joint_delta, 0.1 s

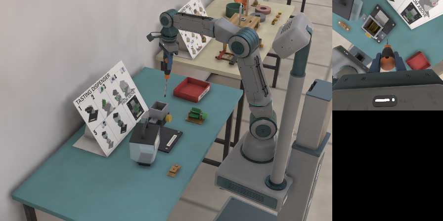R joints -22 13 -27 83 8 84 120, 535 13 1117, 2 4 -100, 82 -58 0, 31. Torso joints 418. Base. Camera -384 1509 2092, 43 -70 -57, -85 -53 0

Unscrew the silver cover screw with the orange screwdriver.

R467506508482479530569491 B500500500
